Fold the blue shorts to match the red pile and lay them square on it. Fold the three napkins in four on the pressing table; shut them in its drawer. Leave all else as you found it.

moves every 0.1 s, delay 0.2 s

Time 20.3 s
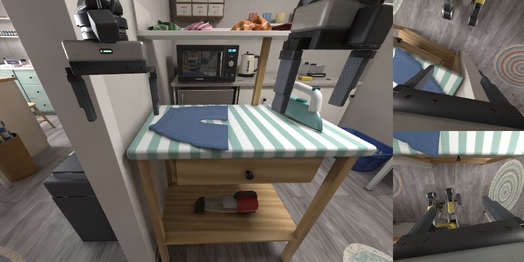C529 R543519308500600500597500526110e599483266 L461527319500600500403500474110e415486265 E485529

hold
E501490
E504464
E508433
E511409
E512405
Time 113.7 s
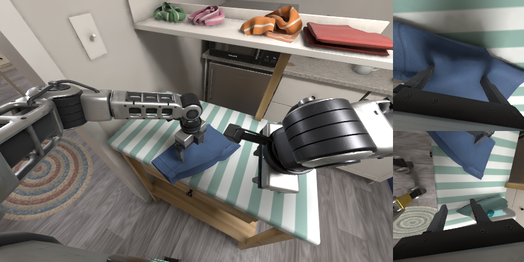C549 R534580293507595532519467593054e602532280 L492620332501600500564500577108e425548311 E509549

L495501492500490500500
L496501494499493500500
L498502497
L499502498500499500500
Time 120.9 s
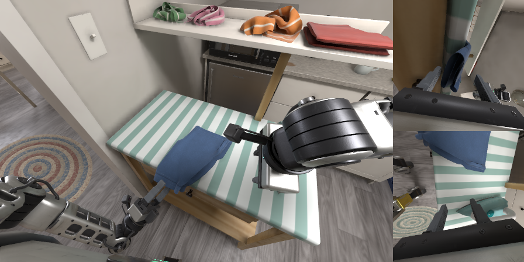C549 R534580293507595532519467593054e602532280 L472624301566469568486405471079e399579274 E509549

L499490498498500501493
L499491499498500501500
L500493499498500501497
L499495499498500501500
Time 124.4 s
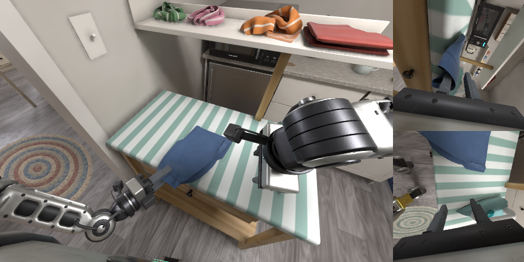C549 R534579293507595532519467593054e602532280 L475612307569514571507401513013e383558275 E509549

L500506499500499500495
L499504500
L499502500
L500501499
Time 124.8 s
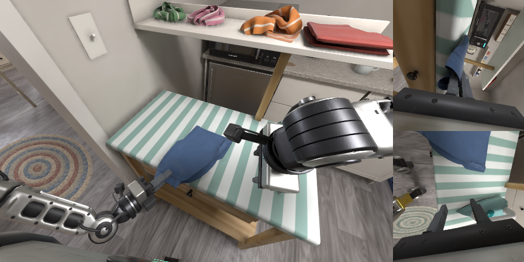C549 R534579293507595532519467593054e602532280 L475615306568514572506401513005e384560276 E509549

L500501499500501500490
L500500500
hold
hold
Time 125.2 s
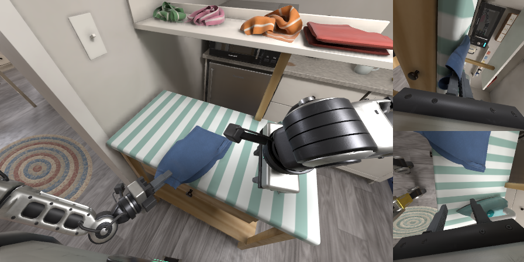C549 R534579293507595532519467593054e602532280 L475616306569514571506401513005e384560276 E509549

hold
L501497502498499502500
L502493504495499503500
L503488506492500504500
L503485507490500505500
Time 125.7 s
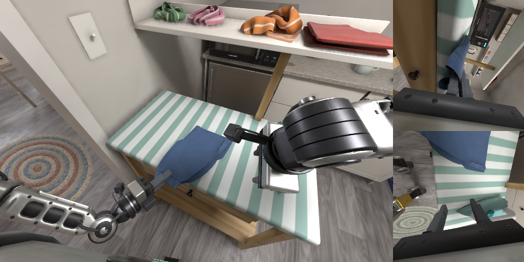C549 R534579293507595532519467593054e602532280 L475615307568516572508401514005e384559276 E509549

L504483508488500506500
L505483510487500506500
L505484511486500507500
L505485511485500507500
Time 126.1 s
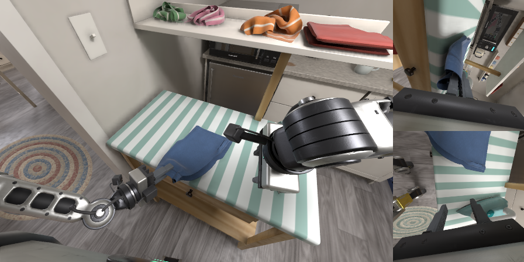C549 R534579293507595532519467593054e602532280 L476609310566531568515405529005e380552275 E509549

L506486511485500507500
L506488511485500507500e507477520
L507489512484500507500
L506489513484500508500
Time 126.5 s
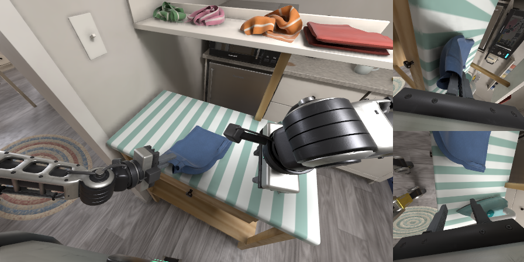C549 R534579293507595532519467593054e602532280 L479602315562551559524416548005e380543279 E509549

L506490513484500508500
L507490513485499508500
L507491514485499507500
L506493513486500506500
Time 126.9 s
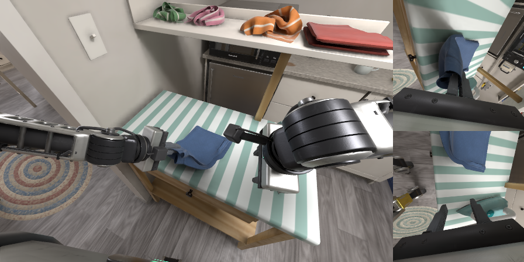C549 R534580293507595532519467593054e602532280 L482597320555570545533432565005e385531290 E509549

L505494510490500505500
L503496507493500504500
L502498504
L501499501498499500500
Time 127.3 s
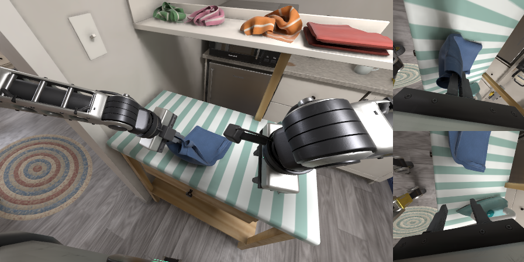C549 R534580293507595532519467593054e602532280 L485594326548582531539449577005e393519298 E509549

hold
hold
hold
L501502502498500501500
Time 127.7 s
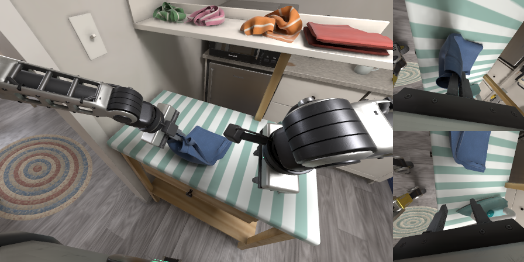C549 R534580293507595532519467593054e602532280 L485593327546584528539452579005e395518299 E509549

L502503506496500502500
L505503510494501503500e516489510
L506504512492500504500
L506506514491500505500
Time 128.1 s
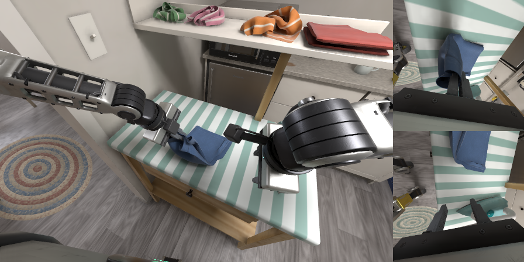C549 R534580293507595532519467593054e602532280 L486594329545586525540456581005e397517300 E509549

L507507515490500505500
L507507515489500505500
L507507514489500505500
L507508513490500505500
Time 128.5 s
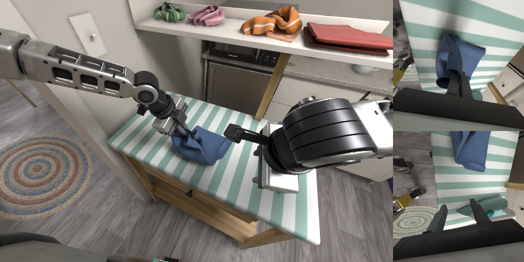C549 R534580293507595532519467593054e602532280 L489596335538592512543471586005e406514306 E509549

L507508513490500505500
L507508514490500505500
L507509514491500505500
L507510513491500504500
